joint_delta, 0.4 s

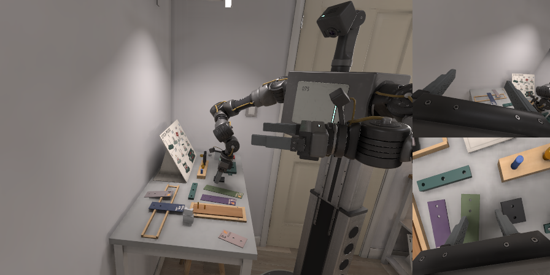R joints 48 55 -87 127 -81 -55 9, 341 -356 51, 26 -14 -96, -49 -87 0, 61. L joints 29 42 3 135 -59 -13 -94, 518 206 471, 68 -73 -7, -73 -68 1, 110. Torso joints 896. Base. Camera 813 582 593, -37 -88 -29, -93 37 5

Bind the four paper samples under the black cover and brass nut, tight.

R670364260471489548828500 L501500499504499498503500
